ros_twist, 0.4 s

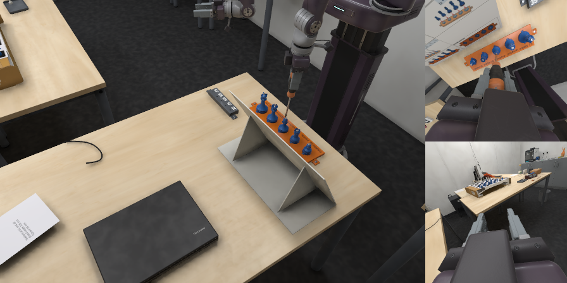R 417 -455 255, 79 -60 -9, -61 -80 0, 50. L 387 150 246, -1 0 -100, -59 -81 1, 30. Base. Camera 1100 761 942, -36 -56 -75, -85 53 0

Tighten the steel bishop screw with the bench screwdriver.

right_twist: {linear: {x: 0.000, y: 0.000, z: 0.000}, angular: {x: 0.00, y: 0.00, z: 0.00}}
right_gripper: {position: 0.050}
left_twist: {linear: {x: 0.001, y: -0.001, z: 0.000}, angular: {x: 0.03, y: 0.00, z: 2.20}}
left_gripper: {position: 0.028}
cmd_vel: {linear: {x: 0.000, y: 0.000}, angular: {z: 0.000}}
